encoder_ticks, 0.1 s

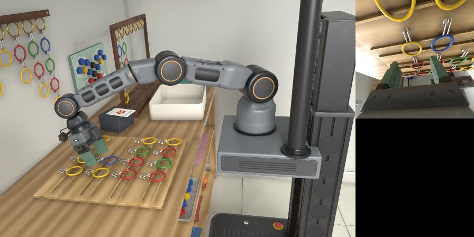R joints -23 67 44 9 88 22, 573 252 84, -35 2 -94, -1 -100 -2, 67. Torso joints 469. Base. Camera 96 1028 580, 22 -89 -40, -98 -21 -7
1784,2807,2547,2149,3050,2296,67,469,0,0,2048

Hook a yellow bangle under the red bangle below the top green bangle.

1776,2837,2525,2155,3058,2304,67,469,0,0,2048
